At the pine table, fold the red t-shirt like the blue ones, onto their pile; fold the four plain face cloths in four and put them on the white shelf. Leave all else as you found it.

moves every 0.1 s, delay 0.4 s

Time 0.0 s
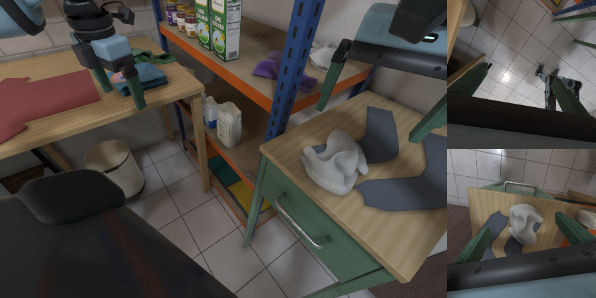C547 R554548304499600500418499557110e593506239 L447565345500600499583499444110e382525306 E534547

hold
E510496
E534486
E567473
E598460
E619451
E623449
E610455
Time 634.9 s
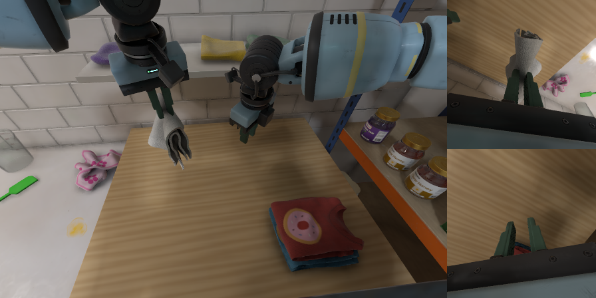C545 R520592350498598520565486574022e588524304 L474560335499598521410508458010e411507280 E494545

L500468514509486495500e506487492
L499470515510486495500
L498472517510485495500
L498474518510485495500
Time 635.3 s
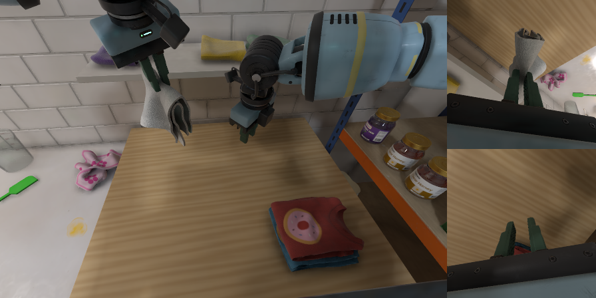C545 R520592350498598520565486574022e588524304 L474546338500594533420520443010e411501276 E494545

L499478518510486494500
L499482520511487493500
L498485523511487492500e506496499
L497486526511488492500e506497500
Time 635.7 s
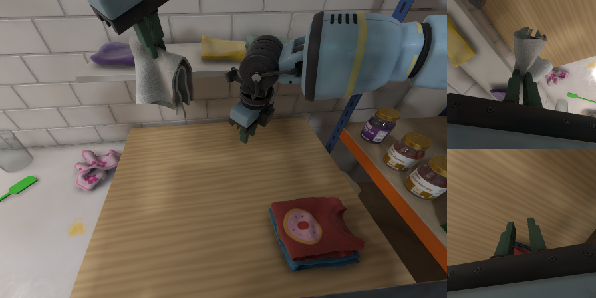C545 R520591349498598520565486574022e588524303 L473535344498590544434532432008e414496273 E494545

L498487529511489491500e507500503
L498489532511489491500e508503506
L497491534511490492500e509505508
L497490534511490492500e510505508
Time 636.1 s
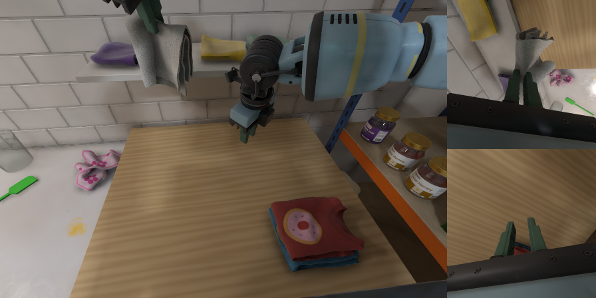C545 R520592349498598520565486574022e588524304 L473526354496581558456551426008e417494272 E494545

L496494533511490492500e511507510
L497495533510491492500e512508510
L497496531509493493500e512509511
L497496530509494494500e512509510
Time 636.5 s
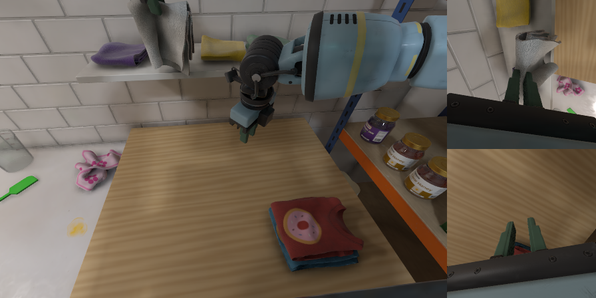C545 R520592350498598520565486574022e588524304 L472522367496573568473565429008e421495275 E494545

L496501530508496496500e513511512
L497501529507497497500
L497501528506498497500
L497503528506498497500
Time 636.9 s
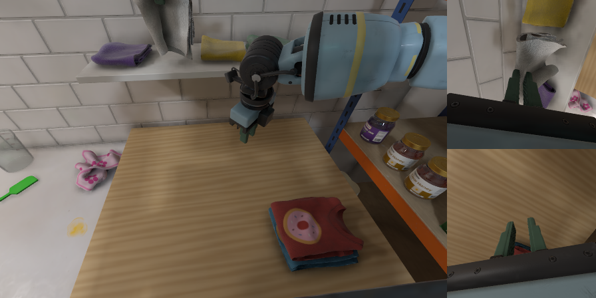C545 R520592350498598520565486574022e588524304 L470519383494562578492578437008e426498280 E494545

L497504529506498498500
L497505529506498498500
L497505528506498497500
L497504526506498498500
